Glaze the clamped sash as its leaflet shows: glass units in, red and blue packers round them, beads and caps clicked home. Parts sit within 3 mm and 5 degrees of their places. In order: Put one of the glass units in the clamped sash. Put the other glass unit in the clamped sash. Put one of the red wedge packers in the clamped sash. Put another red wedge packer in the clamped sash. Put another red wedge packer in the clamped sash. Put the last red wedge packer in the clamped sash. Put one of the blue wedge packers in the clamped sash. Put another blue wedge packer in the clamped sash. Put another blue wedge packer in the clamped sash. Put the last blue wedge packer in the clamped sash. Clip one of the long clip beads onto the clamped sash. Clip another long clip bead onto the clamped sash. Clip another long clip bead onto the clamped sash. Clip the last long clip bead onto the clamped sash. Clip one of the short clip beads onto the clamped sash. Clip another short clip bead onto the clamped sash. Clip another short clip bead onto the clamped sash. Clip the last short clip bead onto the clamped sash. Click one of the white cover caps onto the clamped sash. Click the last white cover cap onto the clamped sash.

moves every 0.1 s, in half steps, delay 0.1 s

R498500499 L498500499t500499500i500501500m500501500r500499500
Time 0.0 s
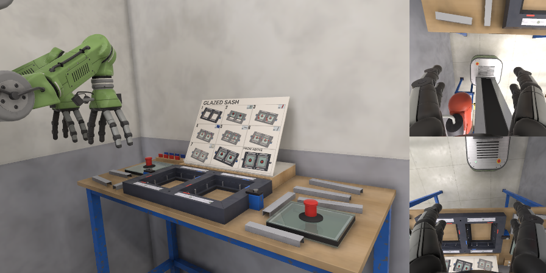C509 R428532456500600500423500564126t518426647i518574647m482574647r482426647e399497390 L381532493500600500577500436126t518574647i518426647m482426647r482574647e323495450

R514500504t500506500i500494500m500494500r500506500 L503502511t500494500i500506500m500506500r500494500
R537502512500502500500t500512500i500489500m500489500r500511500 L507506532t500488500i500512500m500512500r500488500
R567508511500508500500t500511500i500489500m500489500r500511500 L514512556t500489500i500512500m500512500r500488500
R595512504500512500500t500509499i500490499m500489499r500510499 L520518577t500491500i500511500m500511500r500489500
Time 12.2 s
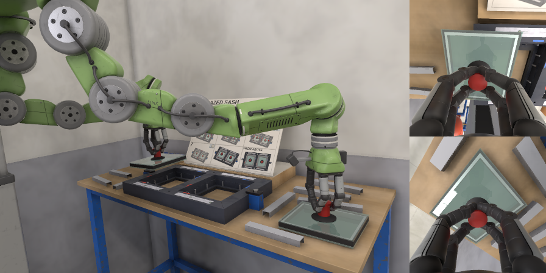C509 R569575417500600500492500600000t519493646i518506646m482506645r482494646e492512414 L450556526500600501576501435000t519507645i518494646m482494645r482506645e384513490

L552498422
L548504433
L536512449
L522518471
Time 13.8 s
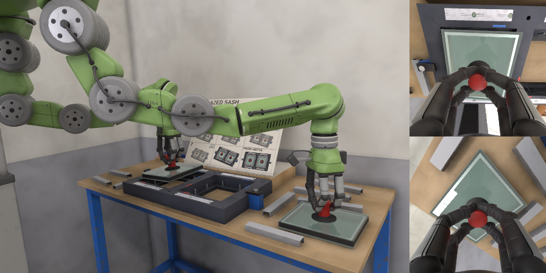C509 R569575417500600500492500600000t519493646i518506646m482506645r482494646e492513414 L465561506500600500576500435000t519507645i518494646m482494645r482506645e392515485

L498514499504494509500
L498522499
L496526500
L496528500
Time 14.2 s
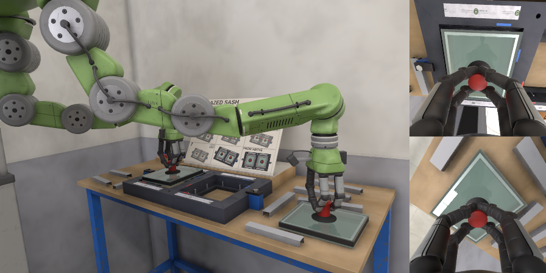C509 R569575417500600500492500600000t519493646i518506646m482506645r482494646e492513414 L466565506495600502578505437000t519507645i518494646m482494645r482506645e394516485

L496526500
L496516500
L497508498i500519491m500518491r500483491
L498504496
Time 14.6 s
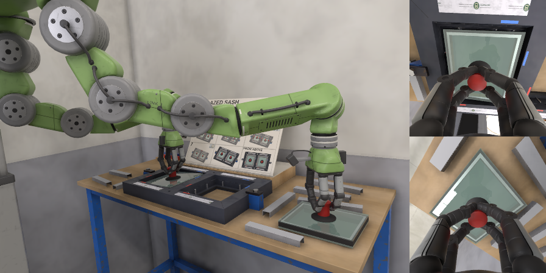C509 R569575418500600500492500600000t519493646i518506646m482506645r482494646e492513414 L465571506496600502578504437000t519506645i518493646m482494645r482505645e394519485

hold
hold
L501506494508500509500
L505510491515500518500
L506506494513500514500
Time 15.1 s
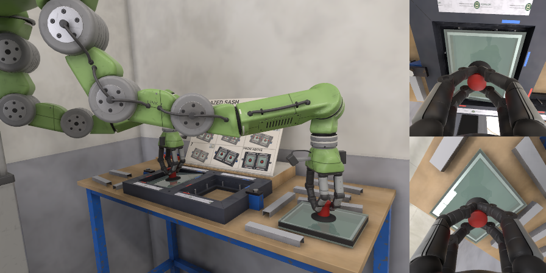C509 R569575417500600500492500600000t519493646i518506646m482506645r482494646e492512414 L465572506493600504578508438000t519506645i518494646m482494646r482505645e395519484

L499506497t499490495
R496492500 Lt499497498i500510494m500510494r500491495
Lt499508501i500495499m500495499r500506500
Lt499516502i500485501m500485501r500517502
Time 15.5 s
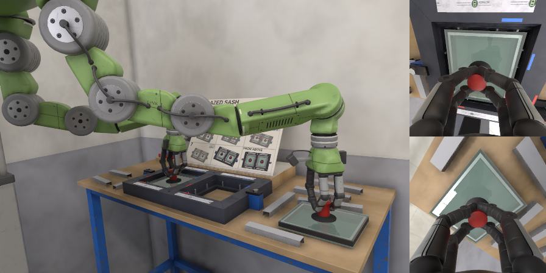C509 R569575417500600500492500600000t519493646i518506646m482506645r482494646e492512414 L466573505487599509577516438000t519506645i518494646m482494646r482505645e398517484

Lt499518502i500483501m500483501r500519502
Li500484501m500483502r500517502
Lt500504500i500493500m500493500r500507500
Li500499500m500499500r500501500
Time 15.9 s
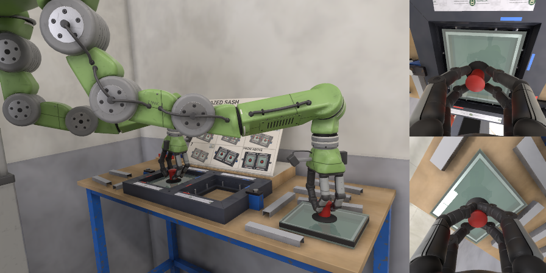C509 R570575417500600500492500600000t519493646i518506646m482506645r482494646e492512414 L466574505487599509577516438030t518523646i518478647m482478646r482522646e398518484

Lt500499500
hold
hold
hold
R496488500 L496488500
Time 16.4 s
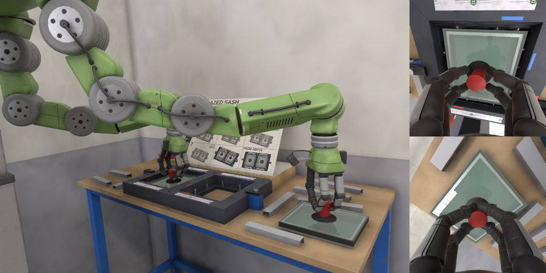C509 R569575417500600500492500600000t519493646i518506646m482506645r482494646e492512414 L466574505487599509577516438031t518523646i518477646m482477646r482523646e398518484

R496482500 L496474500
R496474500 L497464501
R497466501 L495458501
R494448503 L484452512
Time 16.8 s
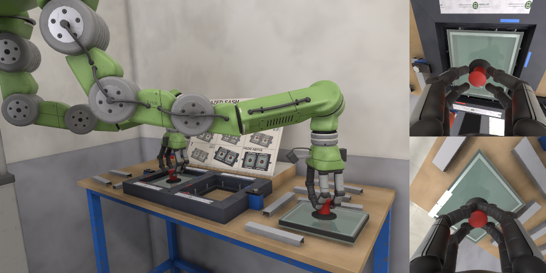C509 R569573417500600500492500600000t519493645i518506646m482506645r482494646e491512414 L466570505487599509577516438031t518523646i518477646m482477646r482523646e398516484

R489436507498498499500 L471450527500498500500
R477436516499492502500 L450460550498492499500
R465446528499484502500 L429474570497484498500
R458456536500474500500 L418486582498474496500
